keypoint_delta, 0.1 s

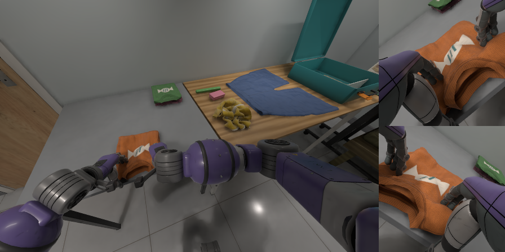R -128 480 244, -11 99 6, -43 -11 90, 80, tips 15 0 125, 21 95 125, 4 95 125, -13 95 121. L -260 481 202, 7 100 6, 17 5 -98, 79, tips 15 0 125, 21 -94 126, 4 -94 125, -12 -94 122. Base. Head -11 47. Camera 1283, 0 73 68, 100 0 0

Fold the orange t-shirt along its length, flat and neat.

R500500500498500504502501496t500500500i500500500m500499500r500500500 L500500500499500504501501495t500500500i500501500m500500500r500501500 B494499500 E501500
